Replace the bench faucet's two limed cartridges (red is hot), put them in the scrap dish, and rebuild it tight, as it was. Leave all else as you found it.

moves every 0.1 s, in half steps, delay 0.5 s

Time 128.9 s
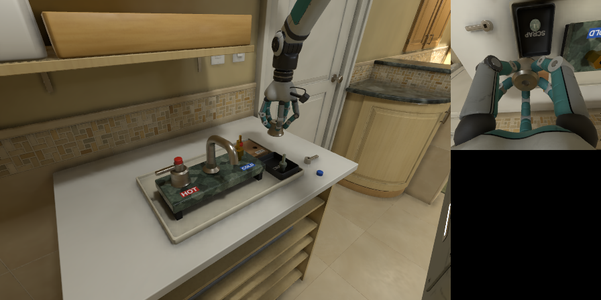C531 R545577427500600500407500537044t500471646i528491646m517524646r482525646l471490646e568447355

R423514443500470500500m491486493l514506494
R439544456498476501500
R467560476498486501500
R490560492
R502546499501498502500
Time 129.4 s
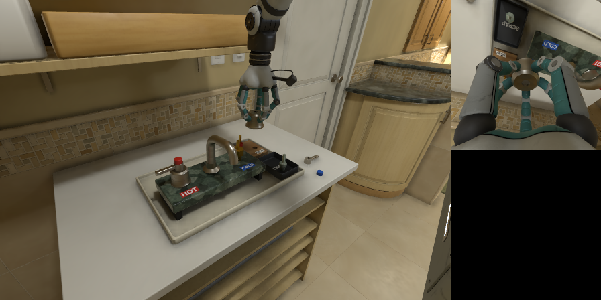C531 R523564411500600500400500496044t500471646i528491646m517524646r482525646l471490646e560436342

R504528499
R503512498
R502502499
hold
hold
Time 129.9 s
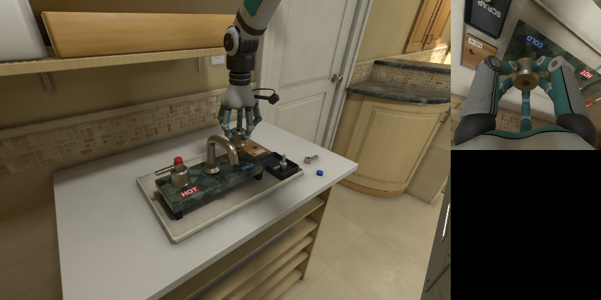C531 R512576404501600500402500481044t500471646i528491646m518524646r482525646l471491646e552441342

hold
hold
hold
R503498501
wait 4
R504500499
R504502499
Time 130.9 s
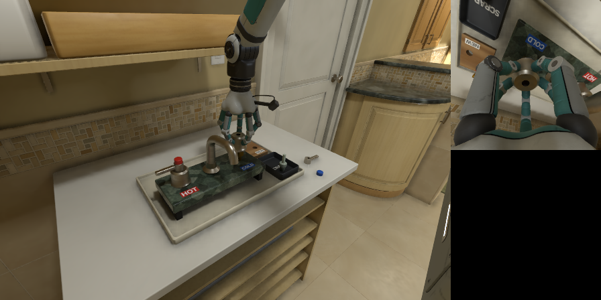C531 R512579404500600500402500480044t500471646i528491646m518524646r482525646l471491646e551443344

R502506499
R502508499t500510496i488506495m492486494r508487494l514507494
R502510499
R502508499
R502508499
R502508499
R503508498
R502508499
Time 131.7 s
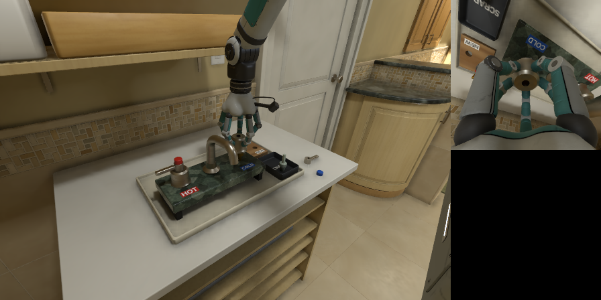C531 R512581404500600500402500480044t500471646i528491646m518524646r482525646l471491646e551444344

R502510499
R502510499
R502508499
R502508499
R502508499
